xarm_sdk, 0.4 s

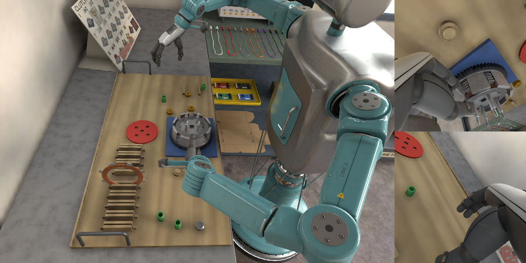R 535 -271 970, 0 0 -100, 91 42 0, 79, tips 15 0 124, 24 94 125, 6 94 125. L 449 124 933, 1 -100 4, 15 4 99, 7, tips 16 -33 125, 15 -66 125, 6 -43 71. Base. Camera 508 676 1552, -8 -69 -72, -100 4 8
right.set_servo_cartesian([535.4, -270.6, 970.4, -179.9, 0.0, 115.1])
right.set_gripper_position(696)
right.move_thumb(15.4, 0.0, 124.1)
right.move_index(23.6, 93.6, 125.4)
right.move_middle(6.2, 93.6, 124.8)
left.set_servo_cartesian([449.0, 124.4, 932.9, 87.4, 8.9, 0.0])
left.set_gripper_position(61)
left.move_thumb(15.6, -33.1, 124.8)
left.move_index(15.3, -66.4, 125.1)
left.move_middle(6.3, -43.5, 70.8)
base.move(0.0, 0.0, 0.0)

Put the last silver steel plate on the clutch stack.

right.set_servo_cartesian([535.0, -270.5, 971.1, -180.0, 0.1, 115.1])
right.set_gripper_position(698)
right.move_thumb(15.3, 0.0, 124.0)
right.move_index(23.5, 93.9, 125.8)
right.move_middle(6.2, 93.9, 124.8)
left.set_servo_cartesian([448.1, 133.6, 934.5, 87.1, 9.2, -0.2])
left.set_gripper_position(41)
left.move_thumb(15.6, -33.6, 124.7)
left.move_index(15.3, -62.0, 125.6)
left.move_middle(6.3, -43.4, 74.1)
base.move(-0.1, 0.1, 0.0)
